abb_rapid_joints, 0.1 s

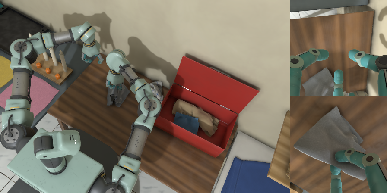R joints 96 -5 -88 63 133 -116 -91, 536 92 96, 0 0 -100, -95 -30 0, 65, tips 0 -106 133, 7 -2 140, -8 -1 141. L joints 107 40 -100 80 -116 103 32, 607 274 137, 17 0 -98, 90 41 16, 40, tips 0 28 147, 24 -14 146, -24 -14 147. Torso joints 244. Base. Camera -84 -304 1232, 49 18 -85, 49 -87 10
T_ROB_R: MoveAbsJ [96.4,-4.8,-87.6,63.2,132.9,-115.8,-90.6], vmax, fine, tool0;
T_ROB_R: g_MoveTo 65.1;
T_ROB_R: Set_thumb [0.0,-105.7,133.0];
T_ROB_R: Set_index [7.5,-1.9,140.3];
T_ROB_R: Set_middle [-8.1,-1.4,140.7];
T_ROB_L: MoveAbsJ [106.9,39.8,-100.0,80.3,-115.9,102.6,32.0], vmax, fine, tool0;
T_ROB_L: g_MoveTo 39.8;
T_ROB_L: Set_thumb [0.0,28.1,146.5];
T_ROB_L: Set_index [24.0,-13.9,146.4];
T_ROB_L: Set_middle [-24.2,-14.0,146.6];
Set_torso [244.2];
Set_base [0.0,0.0,0.0];

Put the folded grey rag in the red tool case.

T_ROB_R: MoveAbsJ [99.9,-4.5,-87.6,62.7,136.8,-117.7,-87.6], vmax, fine, tool0;
T_ROB_R: g_MoveTo 64.1;
T_ROB_R: Set_thumb [0.0,-106.5,132.7];
T_ROB_R: Set_index [-6.5,-3.8,132.4];
T_ROB_R: Set_middle [5.8,-3.0,132.7];
T_ROB_L: g_MoveTo 40.3;
T_ROB_L: Set_thumb [0.0,28.2,146.5];
T_ROB_L: Set_index [24.5,-14.4,146.4];
T_ROB_L: Set_middle [-24.4,-13.7,146.6];
